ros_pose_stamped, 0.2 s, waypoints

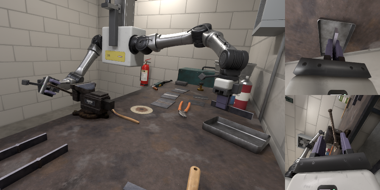R 592 106 90, 18 97 17, 49 6 -87, 44. L 279 798 110, 0 -1 -100, -95 32 0, 6. Base. Camera 936 869 292, -79 -55 -28, -59 81 7
right_pose: {position: {x: 0.5924, y: 0.1059, z: 0.0897}, orientation: {x: -0.636, y: -0.095, z: -0.254, w: 0.723}}
right_gripper: {position: 0.0438}
left_pose: {position: {x: 0.2792, y: 0.7977, z: 0.1099}, orientation: {x: 0.582, y: -0.813, z: 0.002, w: 0.002}}
left_gripper: {position: 0.0057}
base: {forward: 0.0000, left: 0.0000, turn_left: 0.000}

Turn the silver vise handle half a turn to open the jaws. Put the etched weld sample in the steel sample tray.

right_pose: {position: {x: 0.5925, y: 0.1061, z: 0.0898}, orientation: {x: -0.635, y: -0.095, z: -0.254, w: 0.723}}
left_pose: {position: {x: 0.2717, y: 0.8262, z: 0.0985}, orientation: {x: 0.606, y: -0.795, z: -0.001, w: 0.000}}
left_gripper: {position: 0.0000}
